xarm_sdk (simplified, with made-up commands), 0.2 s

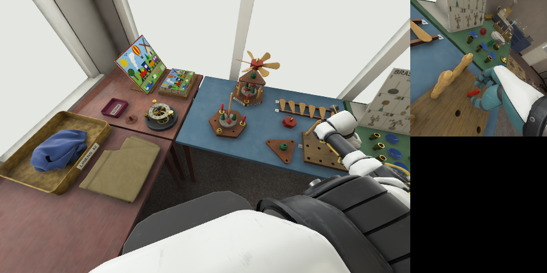R 211 -759 67, -2 -5 -100, -42 -91 5, 28, tips 15 25 124, 24 68 125, 6 68 125, -10 40 66, -21 39 60. Base. Camera 57 -30 732, 52 -18 -83, -32 -95 0
arm.set_servo_cartesian([210.6, -758.9, 67.4, 177.0, 0.0, -24.8])
arm.set_gripper_position(249)
arm.move_thumb(14.7, 25.2, 124.4)
arm.move_index(23.9, 68.1, 125.1)
arm.move_middle(6.3, 68.4, 125.0)
arm.move_ring(-9.7, 40.3, 65.9)
arm.move_little(-21.4, 38.7, 59.8)
base.move(0.0, 0.0, 0.0)

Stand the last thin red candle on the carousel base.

arm.set_servo_cartesian([210.6, -758.3, 66.3, 176.9, -0.1, -24.8])
arm.move_thumb(14.6, 25.3, 124.4)
arm.move_index(23.7, 68.9, 125.2)
arm.move_middle(6.4, 68.7, 125.1)
arm.move_ring(-9.8, 40.4, 65.7)
arm.move_little(-21.2, 38.7, 59.8)
base.move(-0.1, -0.1, 0.0)
